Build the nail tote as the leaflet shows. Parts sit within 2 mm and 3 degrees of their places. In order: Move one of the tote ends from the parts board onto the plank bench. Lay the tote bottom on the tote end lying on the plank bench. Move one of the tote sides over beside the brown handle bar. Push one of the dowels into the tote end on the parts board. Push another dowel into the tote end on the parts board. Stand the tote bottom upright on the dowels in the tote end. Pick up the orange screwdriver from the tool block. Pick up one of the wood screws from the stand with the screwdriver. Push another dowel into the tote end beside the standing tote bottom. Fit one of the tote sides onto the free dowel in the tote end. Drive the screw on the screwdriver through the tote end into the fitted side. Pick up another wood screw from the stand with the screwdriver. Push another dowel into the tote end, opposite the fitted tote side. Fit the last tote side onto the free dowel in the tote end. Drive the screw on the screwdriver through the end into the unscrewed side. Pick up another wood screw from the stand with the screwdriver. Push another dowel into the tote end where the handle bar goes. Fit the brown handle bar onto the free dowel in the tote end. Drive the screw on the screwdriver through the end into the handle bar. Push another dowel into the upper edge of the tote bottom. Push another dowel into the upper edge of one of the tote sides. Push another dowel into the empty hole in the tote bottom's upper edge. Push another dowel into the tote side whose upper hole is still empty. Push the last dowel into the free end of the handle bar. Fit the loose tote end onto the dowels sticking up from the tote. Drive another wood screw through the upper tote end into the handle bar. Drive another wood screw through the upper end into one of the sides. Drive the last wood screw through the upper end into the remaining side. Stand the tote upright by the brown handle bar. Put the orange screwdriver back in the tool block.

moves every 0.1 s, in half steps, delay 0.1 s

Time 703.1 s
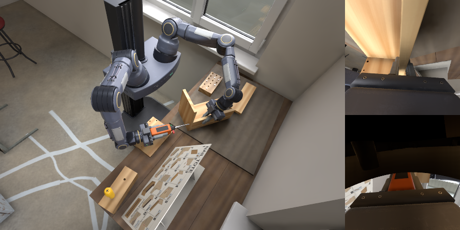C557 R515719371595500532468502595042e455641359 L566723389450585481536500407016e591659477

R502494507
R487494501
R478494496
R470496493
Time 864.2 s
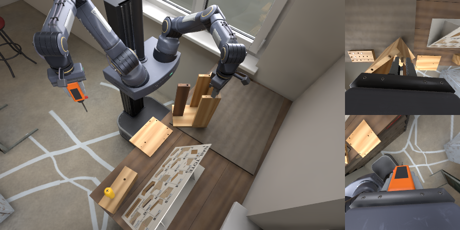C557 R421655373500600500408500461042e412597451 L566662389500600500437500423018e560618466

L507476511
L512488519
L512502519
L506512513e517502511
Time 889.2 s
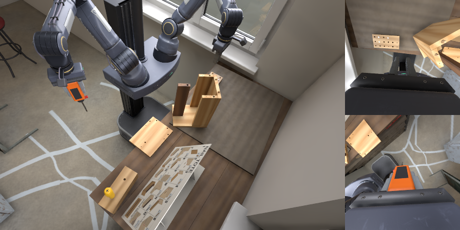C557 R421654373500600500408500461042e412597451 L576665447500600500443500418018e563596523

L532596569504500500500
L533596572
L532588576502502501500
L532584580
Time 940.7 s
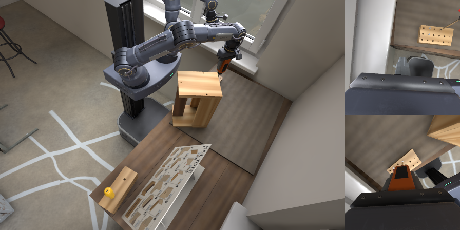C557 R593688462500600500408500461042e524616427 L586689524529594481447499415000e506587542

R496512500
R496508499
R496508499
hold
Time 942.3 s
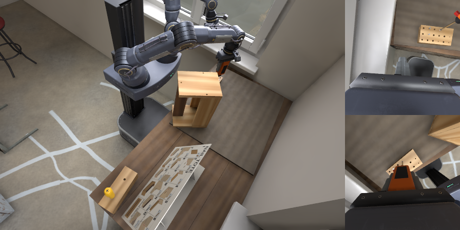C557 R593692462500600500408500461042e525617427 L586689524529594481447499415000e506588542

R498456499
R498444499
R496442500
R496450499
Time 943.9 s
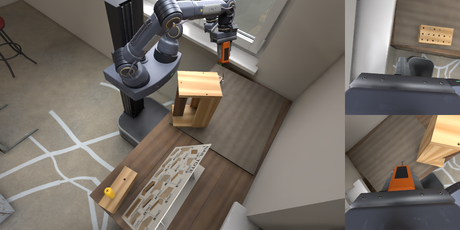C557 R586661452521590462407506463042e505597435 L586689524529594481447499415000e506587542

R430390440462500475500
R423396444469496480500
R416406445476496485500
R412416448485494488500
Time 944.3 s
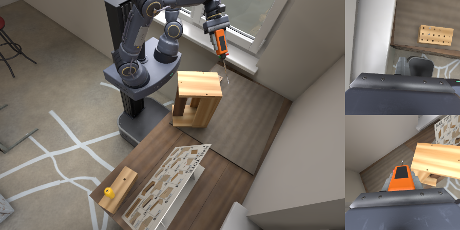C557 R571636439537568436409512460042e485587432 L586689524529594481447499415000e507587542

R405426450494492493500
R400436448503490499500
R395444444514488507500
R397454443525486518500
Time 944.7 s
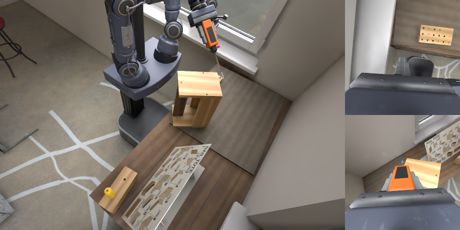C557 R553621428545562435413515454042e462584422 L586689524529594481447499415000e507587542

R400466442536484528500
R406474444543482533500
R414480449548480537500
R429484456548480537500
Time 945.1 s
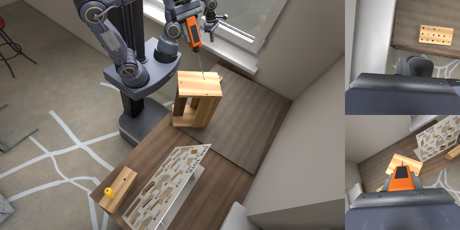C557 R532614416539582457416512447042e440588414 L586689524529594481447499415000e507587542

R448490462546482536500
R472498466537488533500 L500500500
R503508475525494531500
R521514482514498525500
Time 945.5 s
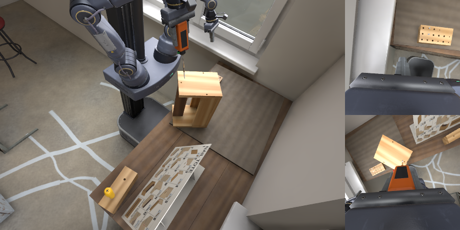C557 R521612408519597489420509441042e439588414 L586689524529594481447500415000e507587542

R526514488510498519500
R515508493507500511500
R506502496
R500500500
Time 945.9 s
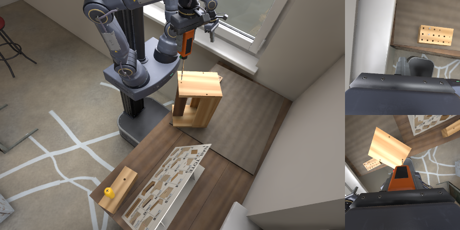C557 R525615405506600497420503440042e450586414 L586690524529594482447500415000e507587542

hold
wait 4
R499498502
hold
hold
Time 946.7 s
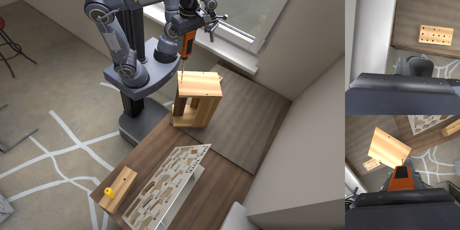C557 R526615405505600498420503441042e451586414 L586689524529594482447500415000e507587542

hold
R497496501499500502500
R500498500501500503500
R503502497501500503500
R504504495502500505500
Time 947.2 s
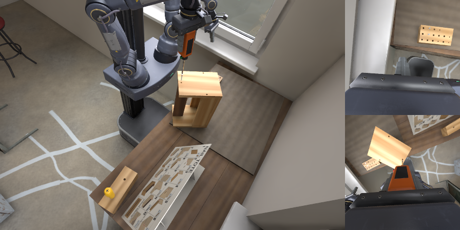C557 R526615405504600498420502441042e451586414 L586689524529594482447500415000e507587542

R506504496502500505500
R505506498
R501506498501500503500
R498506499
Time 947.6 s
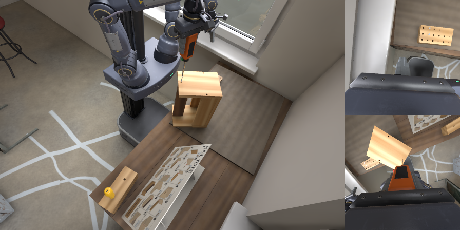C557 R527617404501600499420500441042e454586414 L586689524529594482447500415000e507587542

R500508500
R500510500
R498508499
R497508501
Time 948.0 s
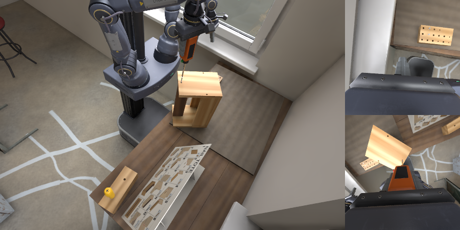C557 R528619404500600500420500441042e454586414 L586689524529594482447500415000e507587542

R497508501
R497508501
R497508501
R497508501
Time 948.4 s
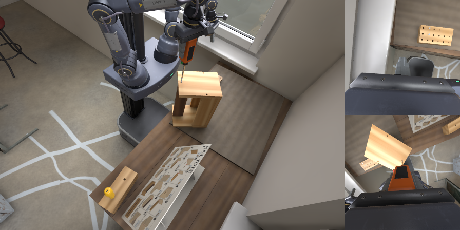C557 R528622404500600500420500441042e454586414 L586689524529594482447500415000e507587542

R498506499
R498502499
hold
R497498501
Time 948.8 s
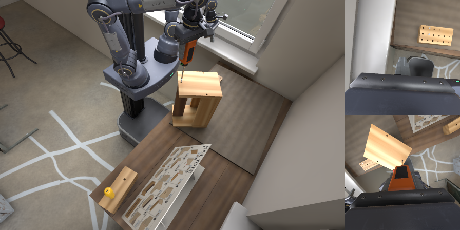C557 R528623404500600500420500441042e453586414 L586689524529594482447500415000e507587542

hold
hold
hold
hold
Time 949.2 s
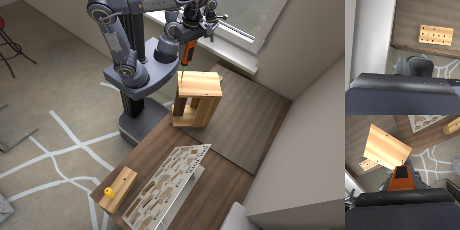C557 R528623404500600500420500441042e453586414 L586689524529594482447500415000e507587542

hold
R498500499
R498506499
R498512499
R500518500
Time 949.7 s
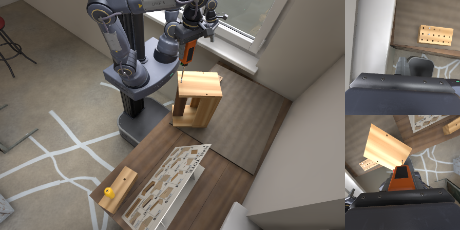C557 R527623404500600500420500441042e453586414 L586689524529594482447500415000e507587542

R500522500
R500524500
R498526499
R499528497
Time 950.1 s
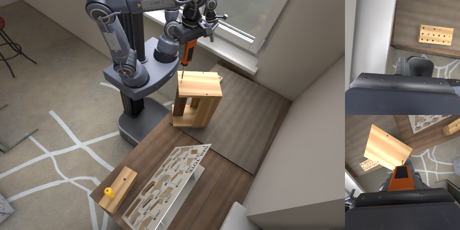C557 R527623404502600499420501440042e452586414 L586689524529594481447500415000e507587542

hold
hold
R500528500
hold
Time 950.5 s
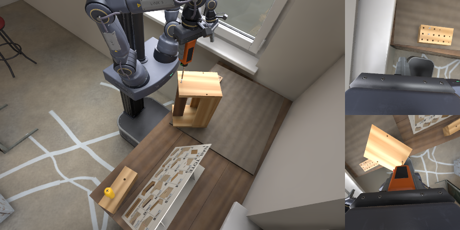C557 R527623404502600499420501440042e452586414 L585690524529594481447499415000e507587542

hold
hold
R501528498
hold
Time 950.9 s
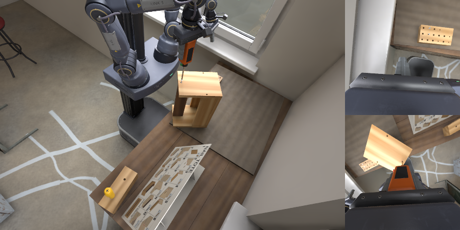C557 R527624404502600498420500440042e452586414 L586690524529594481447500415000e507587542

hold
R500528500
hold
hold
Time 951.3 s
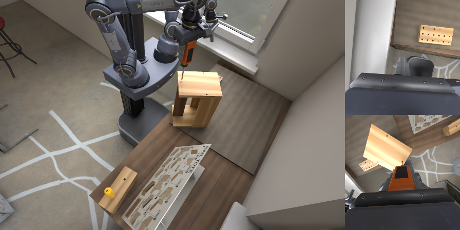C557 R527624404502600499420500440042e452586414 L586689524529594481447500415000e507587542

R500528500
hold
hold
R500528500
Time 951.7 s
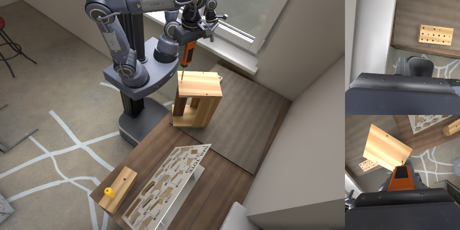C557 R527624404502600498420500440042e452586414 L585689524529594481447500415000e507587542

hold
R498528499
hold
R501528498
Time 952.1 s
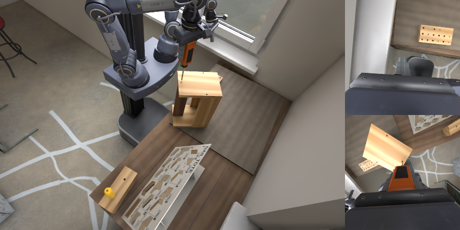C557 R527625404501600498420500440042e452586414 L585689524529594481447500415000e507587542

R501528498
hold
R500528500503502503500
hold
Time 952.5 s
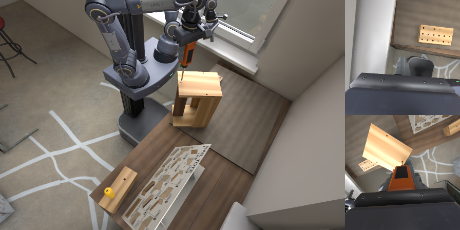C557 R527625404501600498420500440042e452586414 L585689524529594481447500415000e507587542

R498528499
R498528499
hold
R501528498
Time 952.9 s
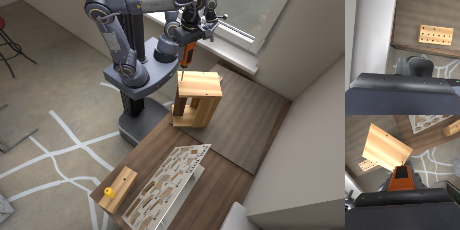C557 R527625404502600498420500439042e451586414 L586689524529594481447500415000e507587542

R501528498
hold
R498528499
R498528499
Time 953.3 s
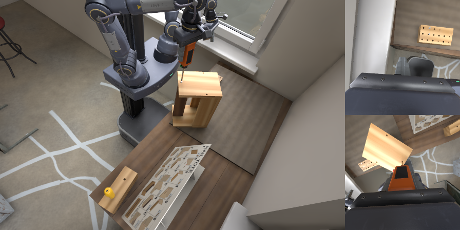C557 R527626404501600499420500439042e452586414 L586689524529594481447500415000e507587542

hold
R500528500
R500528500
R500528500
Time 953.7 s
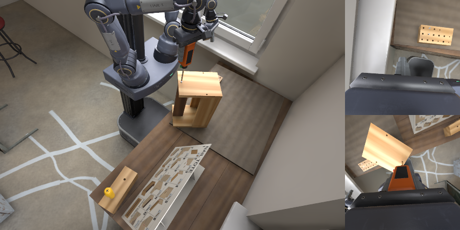C557 R527626404502600498421500439042e451586414 L586689524529594481447500415000e507587542

R498530499
hold
hold
R501528498
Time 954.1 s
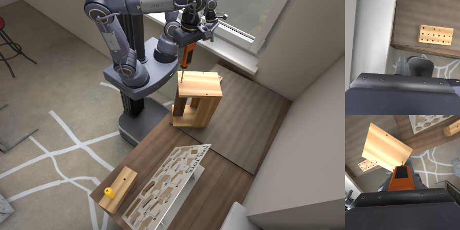C557 R527626404502600498421500439042e451586414 L586689524529594481447500415000e507587542

hold
R501528498
R498528499
R498530499
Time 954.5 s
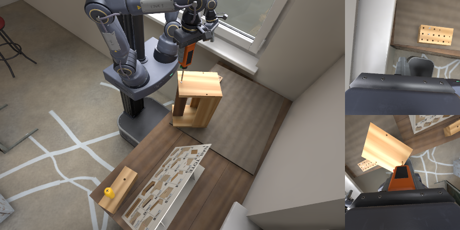C557 R528627404501600498421500439042e451586414 L586689524529594481447500415000e507587542

hold
hold
hold
hold
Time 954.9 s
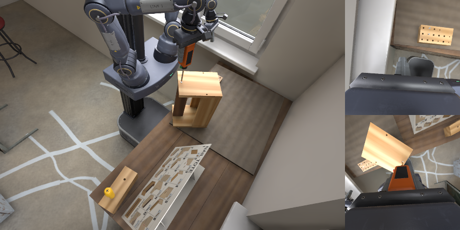C557 R527627404502600498421500439042e451586414 L585689524529594481447500415000e507587542

hold
R498528499
R498530499
hold
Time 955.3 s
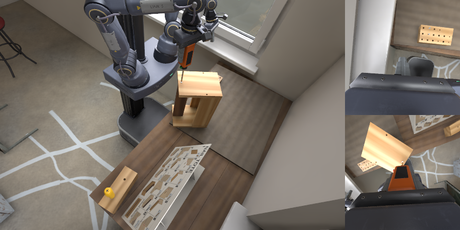C557 R527627404502600498421500439042e451586414 L586689524529594481447500415000e507587542

R501528498
R501528498
hold
R498528499
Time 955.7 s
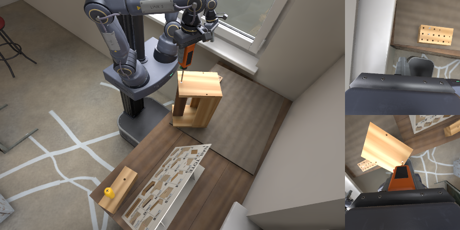C557 R527628404501600498421500439042e451586414 L585689524529594481447500415000e507587542

R498528499
hold
R499528497
R499530497
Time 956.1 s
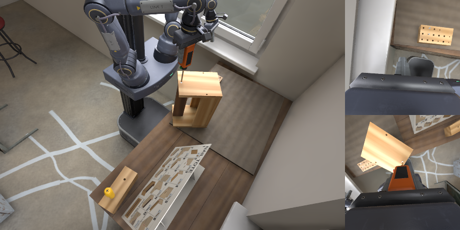C557 R527628404502600498421500439042e451586414 L585689524529594481447500415000e507587542

hold
hold
hold
hold
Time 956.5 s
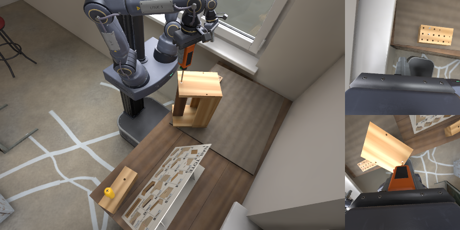C557 R527628404502600499421500439042e451586414 L585689524529594481447500415000e507587542

hold
R500528500
hold
hold
